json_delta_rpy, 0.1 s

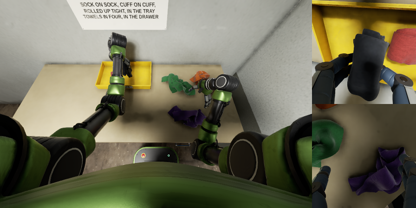R 466 -275 938, 0 0 -100, -79 -61 0, 126, tips 0 -75 145, 12 74 147, -12 74 146. L 711 226 954, 17 -20 -96, 3 98 -19, 20, tips 0 18 146, 12 -18 147, -12 -18 147. Base. Head 0 63. Camera 97 0 1573, 45 0 -89, 0 -100 0

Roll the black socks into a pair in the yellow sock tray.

{"left": {"position": {"x": 0.5, "y": 5.5, "z": 2.2}, "rotation": {"roll": -0.4, "pitch": -0.2, "yaw": 0.3}, "grip": 0.13}}
